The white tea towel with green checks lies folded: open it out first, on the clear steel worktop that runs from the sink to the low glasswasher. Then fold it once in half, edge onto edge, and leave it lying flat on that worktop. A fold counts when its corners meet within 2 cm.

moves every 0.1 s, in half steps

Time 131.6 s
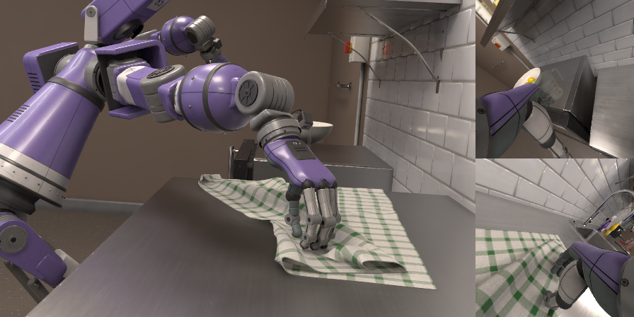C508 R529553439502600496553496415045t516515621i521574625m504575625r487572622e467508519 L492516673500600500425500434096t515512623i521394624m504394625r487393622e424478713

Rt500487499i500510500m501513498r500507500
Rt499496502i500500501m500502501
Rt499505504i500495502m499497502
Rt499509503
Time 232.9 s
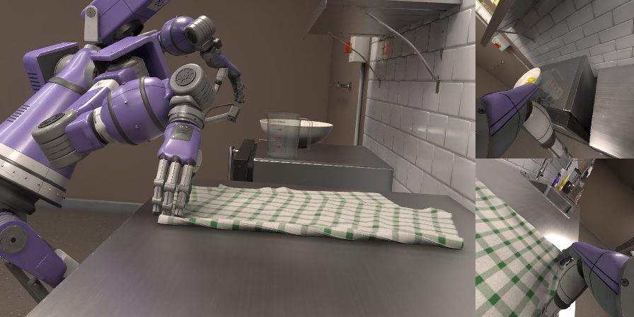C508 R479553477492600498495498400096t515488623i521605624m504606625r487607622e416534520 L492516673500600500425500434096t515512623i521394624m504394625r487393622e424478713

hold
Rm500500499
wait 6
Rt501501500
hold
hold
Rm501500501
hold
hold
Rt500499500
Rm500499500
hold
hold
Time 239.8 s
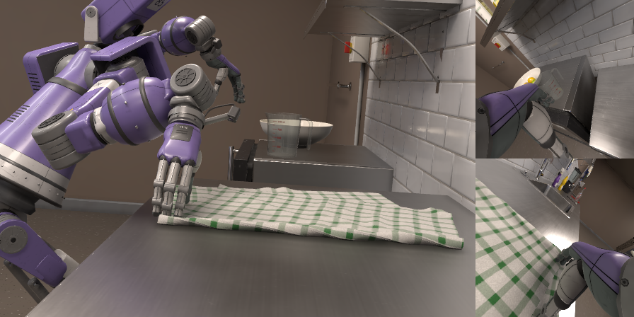C508 R479553477492600499495498400096t515487623i521605624m504606624r487607622e416534520 L492516673500600500425500434096t515512623i521394624m504394625r487393622e424478713

R500474500t500504501i500498501m500496501r500498500e495470490
R502452501500496500500t500508502i500492502m500495501r500498500e488440481
R512456512501478498500t500511501i500488501m500493500r500494500e473436486
R523472521502458497500t500513500m500488500r500489500e469462497
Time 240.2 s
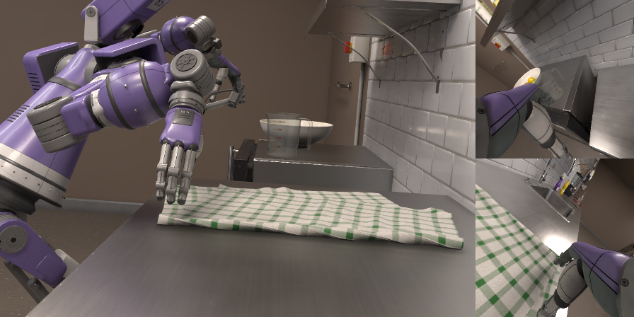C508 R480546478493600498502499400087t516496625i521596627m504600625r487603622e413524517 L492516673500600500425500434096t515512623i521394624m504394625r487393622e424478713

R526484523503448495500t499510500i500496498m500488500r500489500e474488505
R528486524503446495500t499509500i500494499m500488500r500489500
R527486526503446495500t500505500i500490500m500489500r500489500
R526486527503446495500t500507500i500488500m500494500r500488500
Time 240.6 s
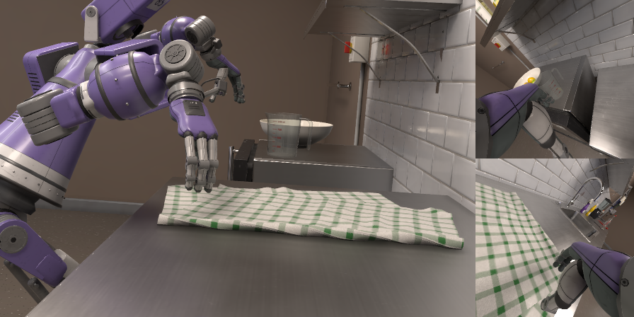C508 R486543484497600499541500409062t515508625i521587626m504585625r487588622e408523518 L492516673500600500425500434096t515512623i521394624m504394625r487393622e424478713

R523490528503446495500t500510500i500489500m500492500r500488500
R523492528503446495500t500510500i500489500m500490500r500489500
R519494526502446497500t500509500i500495500m500495500r500495500
R517496527501446498500t500503500i500496500m500495500r500496500
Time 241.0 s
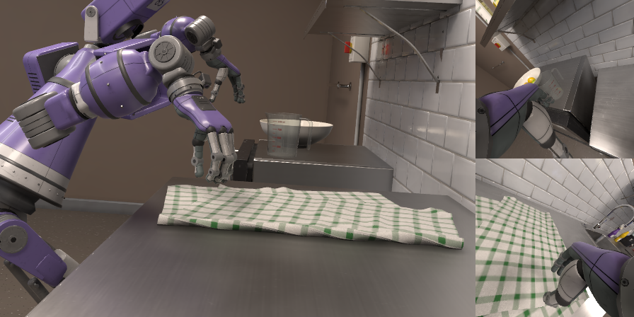C508 R491541490500600500574500433040t515519625i521573626m504575625r487575622e407525519 L492516673500600500425500434096t515512623i521394624m504394625r487393622e424478713

R514498527500446500500t500503500
R514498527500448500500t500504499i500495499
R513498529500448500500t500502500i500499500
R513500529500446500500
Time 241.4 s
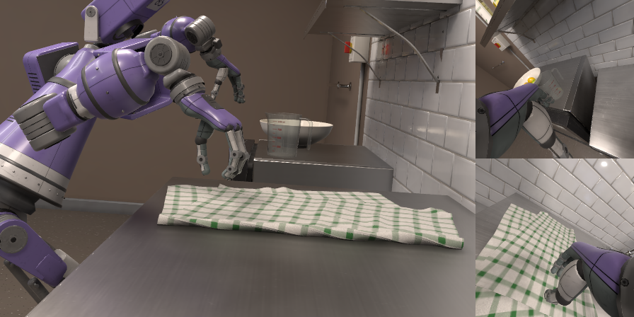C508 R494540496500600499594500467034t515523624i521570625m504573625r487573622e407526519 L492516673500600500425500434096t515512623i521394624m504394625r487393622e424478713

R513500529500444500500t500499500i500502500
R513500529502446501500
R512500531502444501500
R510502530500446500500
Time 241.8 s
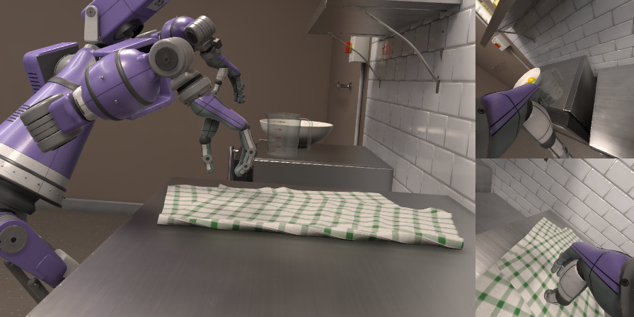C508 R497540502500600500600500508035t515522624i521572625m504572625r487573622e411526518 L492516673500600500425500434096t515512623i521394624m504394625r487393622e424478713

R509502531500446500500
R507502530500446500500
R506504532500444500500
R505504531501446498500
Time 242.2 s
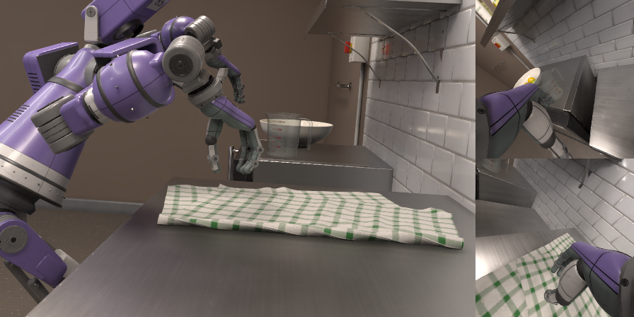C508 R499541509500600500588500547036t515522624i521572625m504572625r487573622e417526516 L492516673500600500425500434096t515512623i521394624m504394625r487393622e424478713

R503504530503446499500
R500504531503446499500
R499506532503446499500
R499506532501446498500e521480492
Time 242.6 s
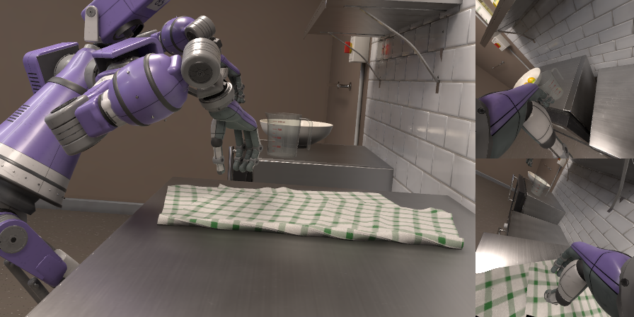C508 R499542516501600502562498579036t515522624i521572625m504572625r487573622e425526515 L492516673500600500425500434096t515512623i521394624m504394625r487393622e424478713

R497506531501446498500e514458488
R497506531503446499500e515464490
R497506531503446499500e527478493
R498506529503450499500e527474493
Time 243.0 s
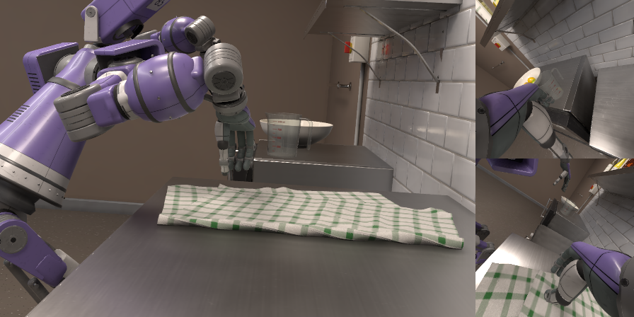C508 R498543523501600504525496597036t515522624i521572625m504572625r487573622e429519513 L492516673500600500425500434096t515512623i521394624m504394625r487393622e424478713

R499504518500470500500e515476495
hold
hold
hold
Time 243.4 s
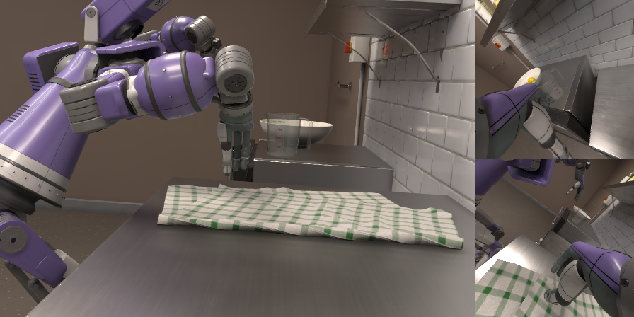C508 R498543525501600504511496599036t515522624i521572625m504572625r487573622e431516512 L492516673500600500425500434096t515512623i521394624m504394625r487393622e424478713

R502500501499524502500
R501500503499548502500
R499500502499558502500
R500502500499560502500
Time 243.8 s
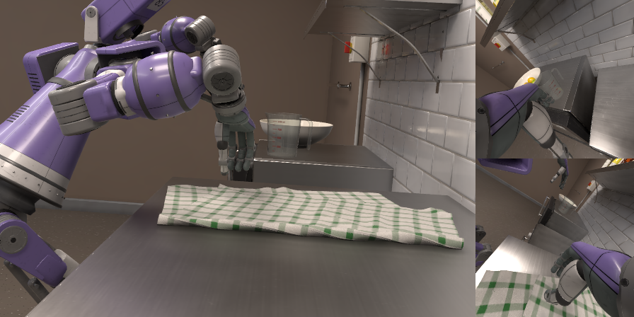C508 R498544526500600503539497592036t515522624i521572625m504572625r487573622e424517513 L492516673500600500425500434096t515512623i521394624m504394625r487393622e424478713

R500502500498558503500
R499502502498556503500e450494509
R499500502499556502500
R501500503499558502500
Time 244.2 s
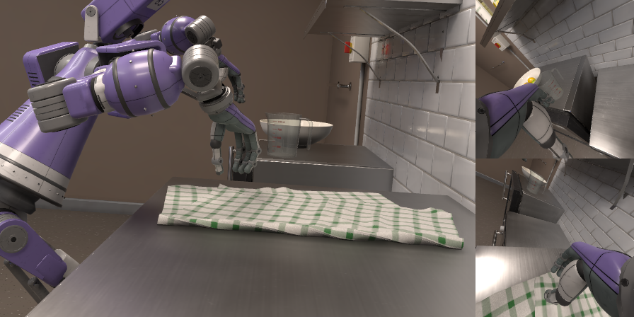C508 R498544526499600501574500567036t515522624i521572625m504572625r487573622e413516515 L492516673500600500425500434096t515512623i521394624m504394625r487393622e424477713

R501502503496558502500
R499502502496558502500e466494510
R499502502499556502500e476508509 Le499502502
R502500501499556502500
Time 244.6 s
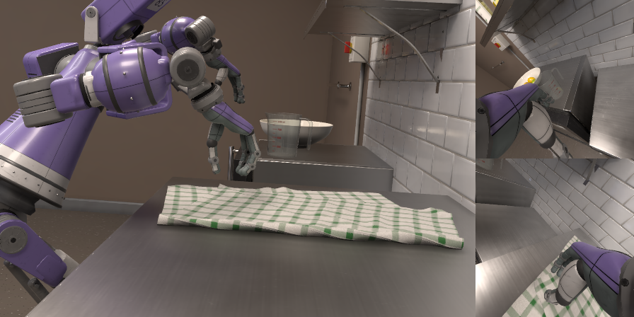C508 R498544526497600500595503530036t515522624i521572625m504572625r487573622e406516517 L492516673500600500425500434096t515512623i521394624m504394625r487393622e424478713

R502500501499558502500e486492503
R499502502498554503500e498512503 Le501500498
R500502500499534502500
R502500501500512500500
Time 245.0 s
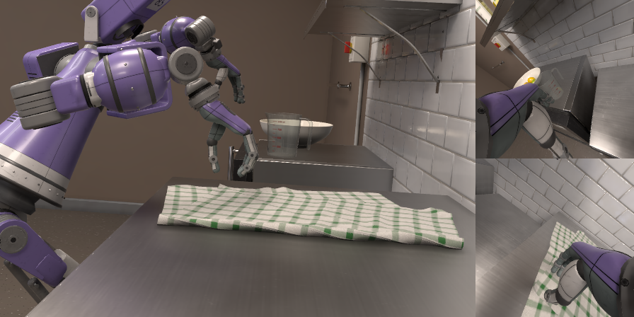C508 R498545526496600500600504496036t515522624i521572625m504572625r487573622e405516518 L492516673500600500425500434096t515512623i521394624m504394625r487393622e424478713

hold
R500500500
R500502500
R501514498
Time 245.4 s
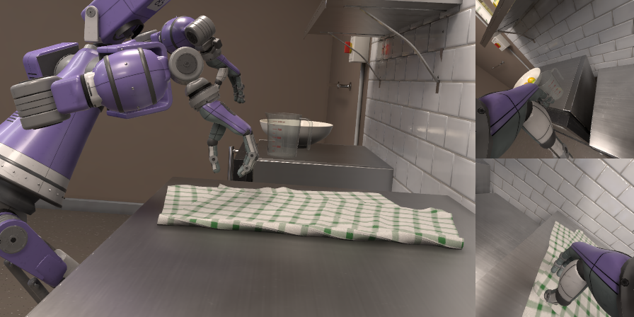C508 R498545526496600500600504493036t515522624i521572625m504572625r487573622e405516518 L492516673500600500425500434096t515512623i521394624m504394625r487393622e424478713

R502528497501500498500
R503534495499500497500
R505532496
R503522499
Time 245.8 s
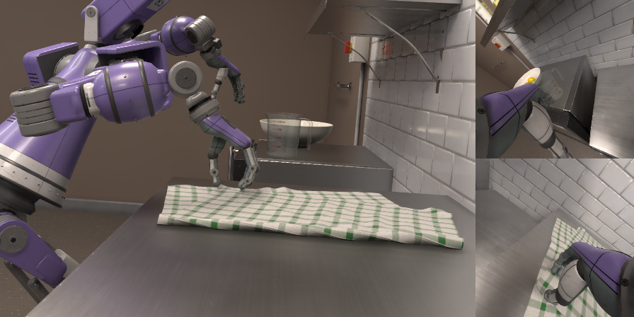C508 R499552525497600500600503493036t515522624i521572625m504572625r487573622e404520519 L492516673500600500425500434096t515512623i521394624m504394625r487393622e424478713

R500510500
hold
R500502500
R500504500
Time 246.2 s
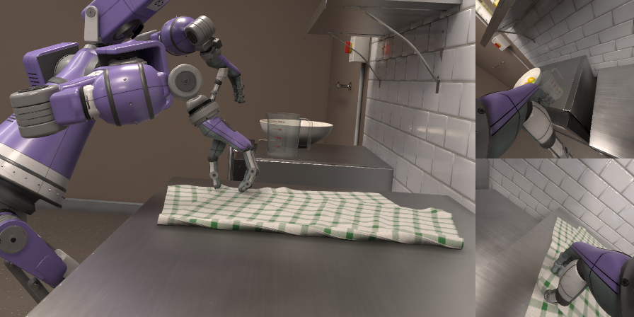C508 R499553525497600500600503493036t515522624i521572625m504572625r487573622e404520519 L492516673500600500425500434096t515512623i521394624m504394625r487393622e424478713

hold
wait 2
R500504500502500501500
R500504500501500503500
R500502500
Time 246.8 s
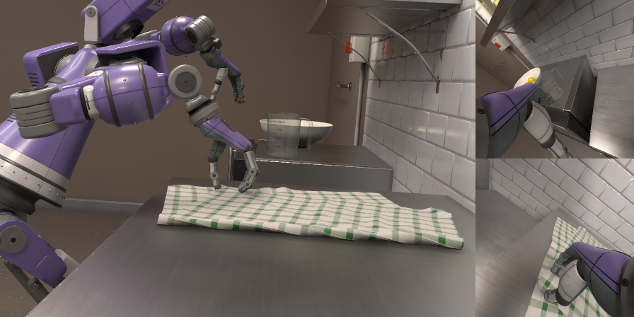C508 R499553526497600500600503493035t515522624i521572625m504572625r487573622e404521519 L492516673500600500425500434096t515512623i521394624m504394625r487393622e424478713

Ri501500501
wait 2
R500504500
hold
Rt500503500i500496500m500497500r500497500
Rt500504500m500499500r500493500
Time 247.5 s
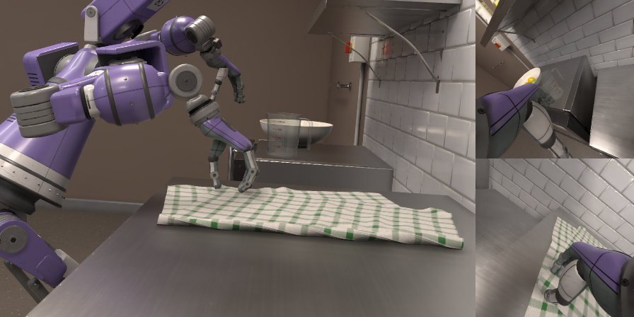C508 R499552525497600500600503493034t515522624i521571626m504572625r487572622e404520519 L492516673500600500425500434096t515512623i521394624m504394625r487393622e424478713

R500504500502498504500t501513498i499491498m500496499r500493500
R500502500t500503500i500494500m500496500r500496500
Rt500503500i500496500m500495500r500497500
R500502500m500496501
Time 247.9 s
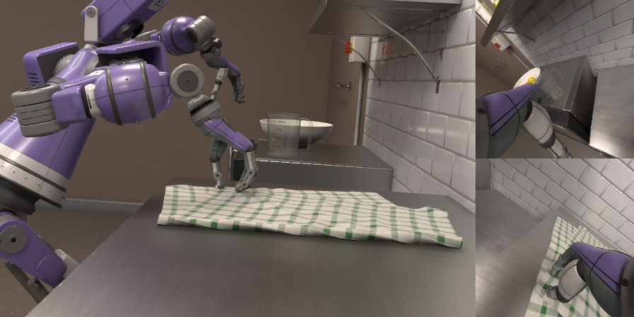C508 R499553525495600501600505494022t515529624i521564625m504567625r487566622e405520519 L492516673500600500425500434096t515512623i521394624m504394625r487393622e424478713

Rt500505499i500496499m500499500r500495500
Rt501517495i500489497m500496498r500495500
Rt503526490i499484494m500493497
Rt503523490i499485494m500493497r500497500
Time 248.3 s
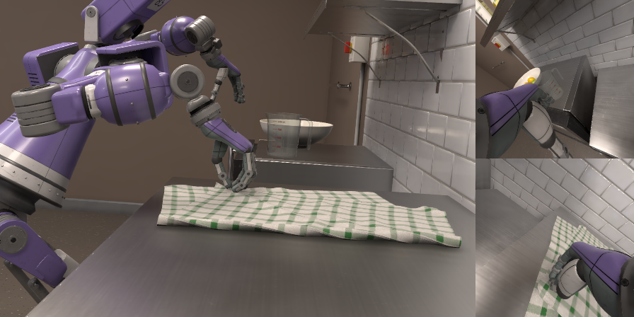C508 R499553525495600501600505494000t516546619i521555623m504560623r487560622e405520519 L492516673500600500425500434096t515512623i521394624m504394625r487393622e424478713

Rt502513495i499492497m500495499r500498500
R500502500t501507498i500493498m500498500r500498500
R500500500t499485506i501507503m500504503r500503500
Rt500493503i501502501m500503502r500499500
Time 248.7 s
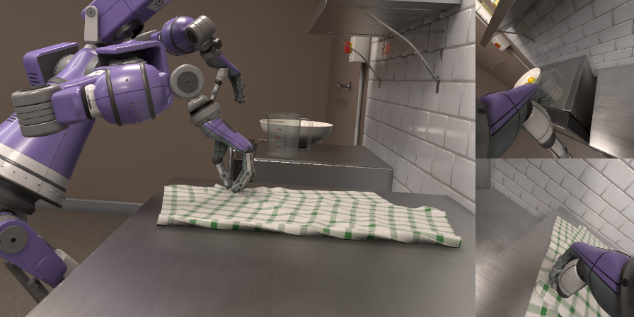C508 R499553525495600501600505494002t515541622i521557624m504559624r487560622e405520519 L492516673500600500425500434096t515512623i521394624m504394625r487393622e424478713

Rt501503499i500497499m500499500r500497500
Rt502517494i499491497m500495499
hold
Rt499488504i500505502m500503502r500501500
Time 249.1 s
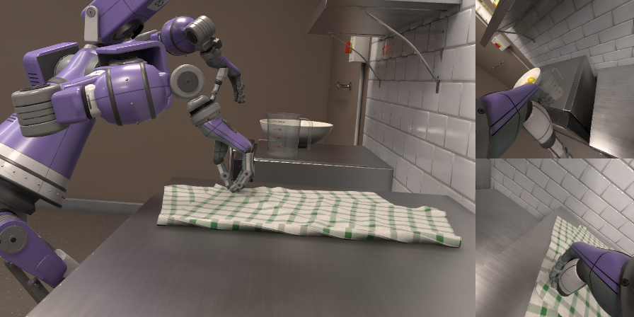C508 R499553525495600501600505494000t515547621i520556624m504556624r487556622e405520519 L492516673500600500425500434096t515512623i521394624m504394625r487393622e424478713

Rt500485504i501507502m500506502r500506500
R497498501498502499500t500486503i501509501r500507500
R486488503496506495500i501509501m500504500
R473482507494512491500m500502500
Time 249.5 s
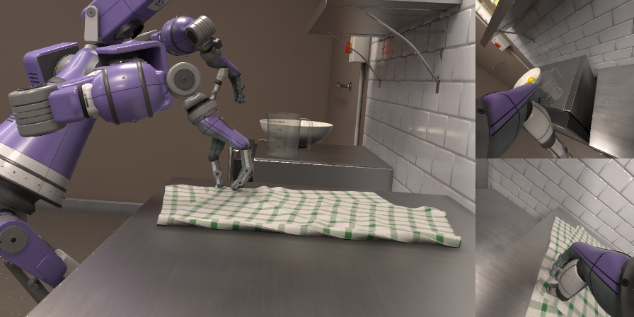C508 R497551526498600499600502491016t515532624i521565625m504562625r487563622e403520519 L492516673500600500425500434096t515512623i521394624m504394625r487393622e424478713

R453488511488520488500i500501500
R449498514487520487500i500497500
R469500509492512490500
hold
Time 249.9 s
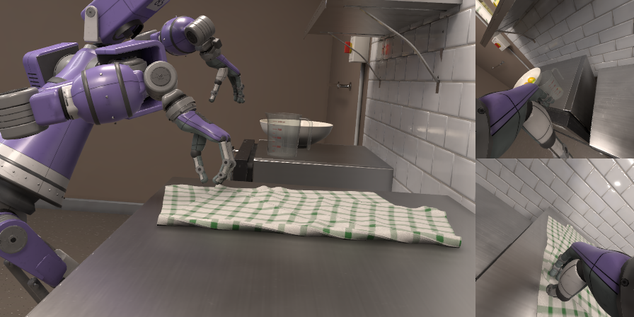C508 R489550528505600492598493480016t515532624i521563625m504563625r487563622e392523526 L492516673500600500425500434096t515512623i521394624m504394625r487393622e424478713

hold
hold
R498502499
R500508500
